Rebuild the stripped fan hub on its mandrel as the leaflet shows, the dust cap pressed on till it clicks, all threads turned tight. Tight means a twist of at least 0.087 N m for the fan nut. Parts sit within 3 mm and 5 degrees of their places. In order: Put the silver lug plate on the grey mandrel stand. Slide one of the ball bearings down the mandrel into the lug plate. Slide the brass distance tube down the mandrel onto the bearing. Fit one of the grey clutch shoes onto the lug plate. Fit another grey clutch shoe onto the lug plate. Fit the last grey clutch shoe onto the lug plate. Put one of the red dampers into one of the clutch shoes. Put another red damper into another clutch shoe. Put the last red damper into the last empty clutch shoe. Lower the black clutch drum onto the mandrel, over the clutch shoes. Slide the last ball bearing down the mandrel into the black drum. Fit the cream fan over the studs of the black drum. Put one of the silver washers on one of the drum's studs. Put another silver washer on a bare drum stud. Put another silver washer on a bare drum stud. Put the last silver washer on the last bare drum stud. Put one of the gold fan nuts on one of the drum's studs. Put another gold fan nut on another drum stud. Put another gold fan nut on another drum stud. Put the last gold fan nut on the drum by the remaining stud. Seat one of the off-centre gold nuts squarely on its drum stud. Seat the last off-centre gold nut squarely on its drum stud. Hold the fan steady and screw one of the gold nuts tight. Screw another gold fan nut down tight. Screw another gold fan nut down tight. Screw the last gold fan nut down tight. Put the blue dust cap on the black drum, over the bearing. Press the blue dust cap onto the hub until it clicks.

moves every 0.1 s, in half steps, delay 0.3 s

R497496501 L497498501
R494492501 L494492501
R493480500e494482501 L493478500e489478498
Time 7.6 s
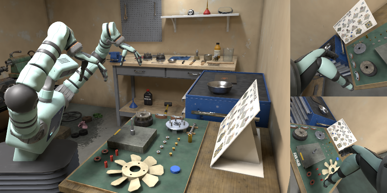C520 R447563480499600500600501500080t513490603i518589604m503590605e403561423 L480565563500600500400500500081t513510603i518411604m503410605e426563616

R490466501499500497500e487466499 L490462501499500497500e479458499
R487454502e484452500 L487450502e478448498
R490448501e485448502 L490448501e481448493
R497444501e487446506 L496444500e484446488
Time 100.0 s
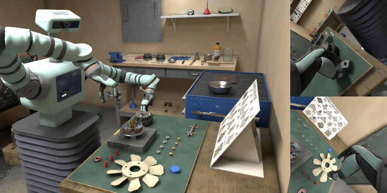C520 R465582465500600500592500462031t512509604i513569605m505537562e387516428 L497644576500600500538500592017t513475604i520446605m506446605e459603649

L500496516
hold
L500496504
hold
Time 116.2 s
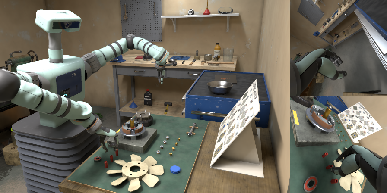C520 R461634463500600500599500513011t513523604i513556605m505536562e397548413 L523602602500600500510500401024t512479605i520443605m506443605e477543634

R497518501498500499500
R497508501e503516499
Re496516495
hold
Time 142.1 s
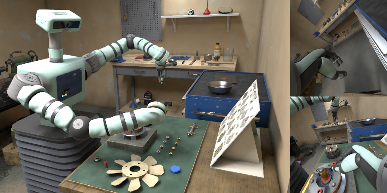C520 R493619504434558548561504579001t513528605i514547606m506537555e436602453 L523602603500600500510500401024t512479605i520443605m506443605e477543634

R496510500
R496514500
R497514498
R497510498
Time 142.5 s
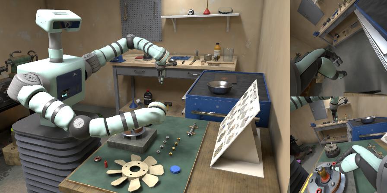C520 R493621504434559547561506579001t513528605i514547606m506537555e437602453 L523602603500600500510500401024t512479605i520443605m506443605e477543634

R496504500
R496500500
hold
hold
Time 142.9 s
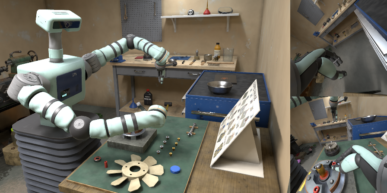C520 R493624504434559547561506579001t513529605i514547606m506537555e436603454 L523602603500600500510500401024t512479605i520443605m506443605e477543634

Rt501506498i501496499
Rt500499500i500501500
hold
Rt500499500i499502500
Rt500498500i499503501
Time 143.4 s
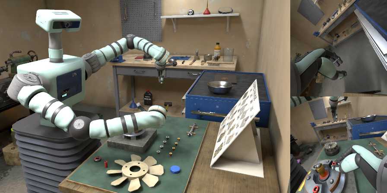C520 R493624504434559547561506579001t513529605i514547606m506537555e436603454 L523602603500600500510500401024t512479605i520443605m506443605e477543634

Ri499504500
Rt500493499i499512498m500500503
Ri499513497m500500505
Rt500497499m500500502
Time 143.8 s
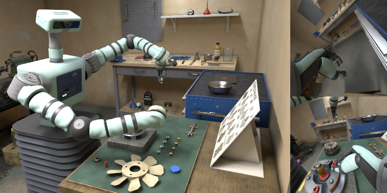C520 R493624504434559547561506579004t513526605i513548607m506537555e436603454 L523602603500600500510500401024t512479605i520443605m506443605e477543634

Rt500501500i500502500m500500502
R497486498i500497501m499500503
R497466498t500502500i500495501
R491446492498498496500
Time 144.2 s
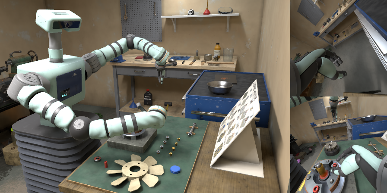C520 R493624504434559547561506579015t513520604i512560604m506537559e436603454 L523602603500600500510500401024t512479605i520443605m506443605e477543634

R479432480494496491500i500498500
R467446461489494484500m500500501
R456484445484490476500e469502448
R448510435483488471500
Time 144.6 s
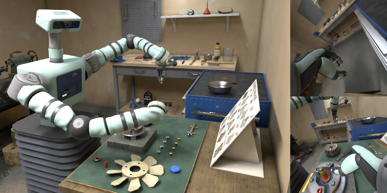C520 R492618503434560546561506579011t513522604i512557605m505536561e436601452 L523602603500600500510500401024t512479605i520443605m506443605e477543634

R447518433483488471500
R447516433483488471500
R445518433484488469500
R445520433484488469500
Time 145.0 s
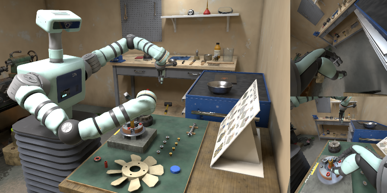C520 R484614492444576534557505582011t513523604i513556605m505536562e429601440 L523602603500600500510500401024t512479605i520443605m506443605e477543634

R445520433484486469500
R445518433484486469500
R446520432485488467500e419506464
R446522432485488467500
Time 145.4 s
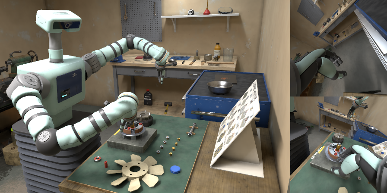C520 R473619477462590520551502586011t513523604i513556605m505536562e414603427 L523602603500600500510500401024t512479605i520443605m506443605e477543634

R445526433487488468500
R455534447490490475500
R472546466493494484500
R487542483495496492500
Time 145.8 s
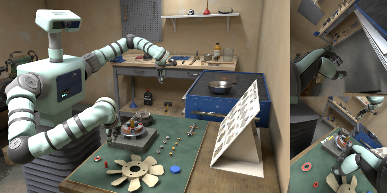C520 R463624461486599506543501590011t513523604i513556605m505536562e395604418 L523602602500600500510500401024t512479605i520443605m506443605e477543634

R496522495
R497504501500500500500
hold
hold
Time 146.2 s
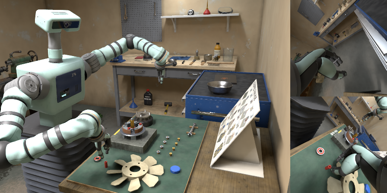C520 R456633452500600500538500592011t513523604i513556605m505536562e381607416 L523602602500600500510500401024t512479605i520443605m506443605e478543633

hold
hold
hold
hold
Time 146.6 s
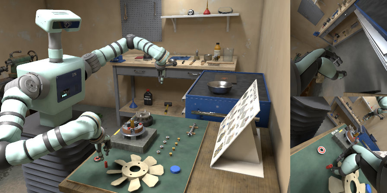C520 R456634452500600500538500592011t513523604i513556605m505536562e381607416 L523602602500600500510500401024t512479605i520443605m506443605e478543633

R501498503
hold
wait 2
R499516502t500499500i500501500
R499534502
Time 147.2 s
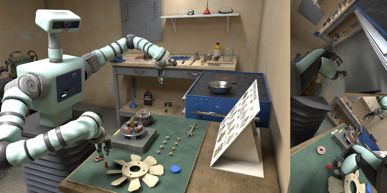C520 R457634453500600500538500592011t513523604i513556605m505536562e381607416 L523602602500600500510500401024t512479605i520443605m506443605e478543633

R497530501
R497516501
R497508501i500499500
hold
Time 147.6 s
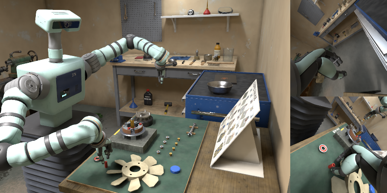C520 R457639453500600500538500592012t513522604i513557605m505536562e381609417 L523602602500600500510500401024t512479605i520443605m506443605e478543633

hold
R500498500
hold
hold
Rt500502500i500497500
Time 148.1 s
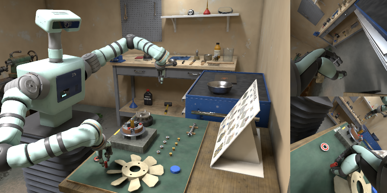C520 R457641453500600500538500592012t513522604i513557605m505536562e380610418 L523602602500600500510500401024t512479605i520443605m506443605e478543633

Rt500505500i500495500
Ri500495500
Rt500504500i501495500
Rt500504500i501495500
Rt500504500i501495500
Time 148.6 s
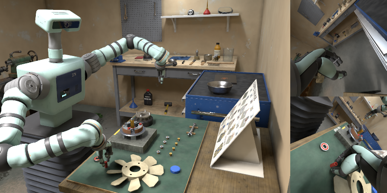C520 R457641453500600500538500592009t513524604i513555605m505536562e380610418 L523602602500600500510500401024t512479605i520443605m506443605e478543633

Rt500504500i500494500
Rt500502499i500496499
Rt501506498i501492497m500500498
R497498501t501511496i502489495m500500497
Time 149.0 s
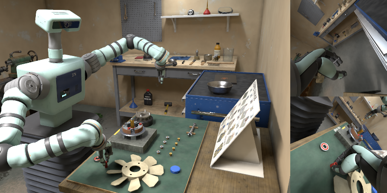C520 R457641453500600500538500592002t513528605i514550606m505536562e380610418 L523602602500600500510500401024t512479605i520443605m506443605e478543633

R497496501i502491496
R497484501t501512496i502490496m500500497
R498468503
R502446515500502500500m500500497
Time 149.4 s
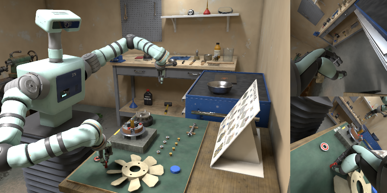C520 R457641453500600500538500592001t513528604i513547605m505536561e380610418 L523602602500600500510500401024t512479605i520443605m506443605e478543633

R509432531500504500500
R518438558500508500500e549500509
R525450581501510498500t501511497i501489496m500500498
R529458590501512498500
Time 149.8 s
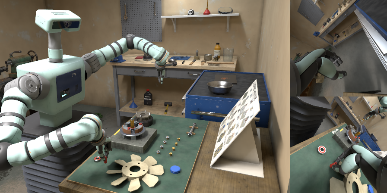C520 R457634454500600500539500592001t513529604i514548605m505537558e382607417 L523602602500600500510500401024t512479605i520443605m506443605e478543633

R530462593500512500500
R530462596501512498500m500500498
R529462595501512498500
R529464595503512499500
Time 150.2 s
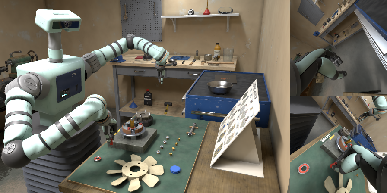C520 R463623470500600500546500589001t513529604i513548605m505537555e394608420 L523602602500600500510500401024t512479605i520443605m506443605e478543633

R529466595503512499500m500501499
R530474593501512498500
R527488589501512498500
R518514563501508498500
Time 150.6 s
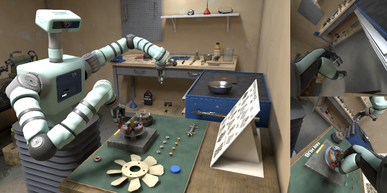C520 R470615491500600500554501584001t513529604i513548605m505537554e413607428 L523602603500600500510500401024t512479605i520443605m506443605e477543633

R507536530501504498500
R500530507
R498512499
hold
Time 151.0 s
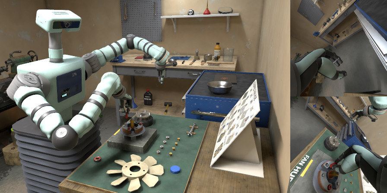C520 R476614510500600499560501580001t513529604i513548605m505538553e426606439 L523602603500600500510500401024t512479605i520443605m506443605e477543633

hold
hold
R496502500
R496506500
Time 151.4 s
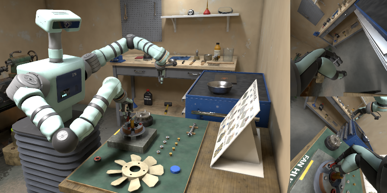C520 R476618511500600500561500579001t513529604i513548605m505538553e425608440 L523602602500600500510500400024t512479605i520443605m506443605e477543634

R497508498
R497510498
R497512498
R498514499
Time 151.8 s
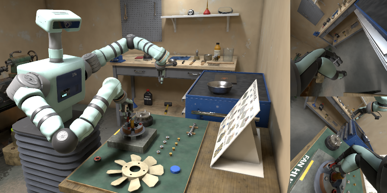C520 R476619511500600500561500579001t513529604i513548605m505538553e424609440 L523602603500600500510500401024t512479605i520443605m506443605e477543634

R498512499
R496510500
R496506500
R498500499
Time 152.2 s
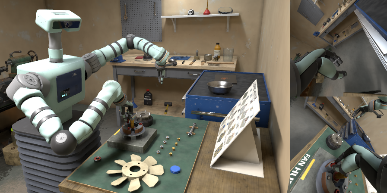C520 R476622511500600500561500579001t513529604i513548605m505538553e423611441 L523602603500600500510500401024t512479605i520443605m506443605e477543634

hold
hold
R497498498500496500500
R495498497500492500500
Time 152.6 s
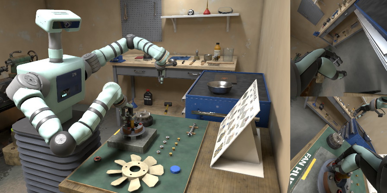C520 R476624511500600500561500579001t513529604i513548605m505538553e422612441 L523602603500600500510500401024t512479605i520443605m506443605e477543634

R495498497501492498500
R495500497500492500500
hold
hold
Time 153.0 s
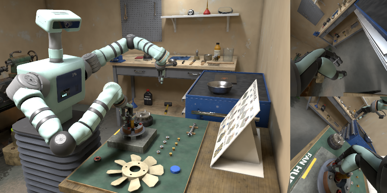C520 R476624511500600500558500582001t513529604i513548605m505538553e422612441 L523602603500600500510500401024t512479605i520443605m506443605e478543633

R495498497500498500500
R495498497500494500500
R495498497500494500500
R495498497500494500500
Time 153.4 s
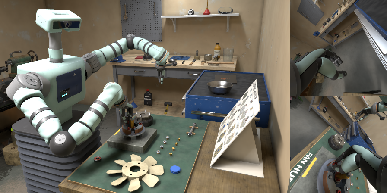C520 R476624511500600500555500583001t513529604i513548605m505538553e422612440 L523602603500600500510500401024t512479605i520443605m506443605e477543634

hold
hold
Rt500508497i502491497
Rt500503499i501497499
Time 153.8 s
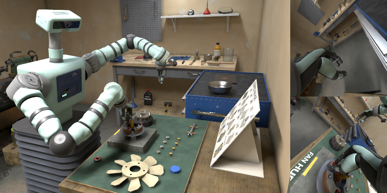C520 R475624510501600500551500586001t513530604i513549606m505538553e422612440 L523602603500600500510500401024t512479605i520443605m506443605e478543633

Rt500499500i500501500
Rt500498500
R497498498t500498500i499501500
Rt500497500i499502500
Rt500495500i499505499m500500501
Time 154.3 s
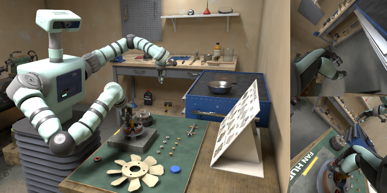C520 R475624510500600500551500586002t513529604i514550606m505538553e422611440 L523602603500600500510500401024t512479605i520443605m506443605e477543633

Ri500506499m500501503
Rm500498506
Ri500502500m500499504
R497494501i500499500m500498504
